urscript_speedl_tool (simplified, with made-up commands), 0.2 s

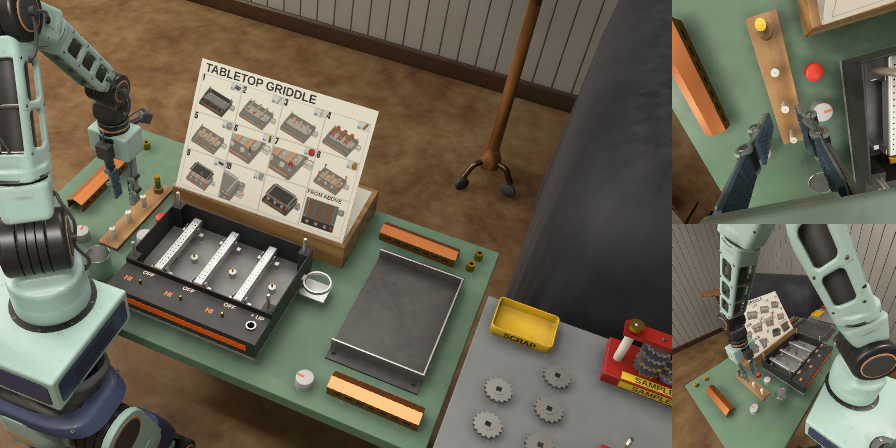R -388 1141 1230, 0 100 0, 92 0 -40, 34. Base. Camera 1241, 5 70 71, 100 -8 0

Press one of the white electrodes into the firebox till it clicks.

speedl(in_tool([0.000, -0.001, 0.020, 0.00, 0.00, 0.00]), a=5)
rq_move(192)
set_base([0.000, 0.000, 0.00])
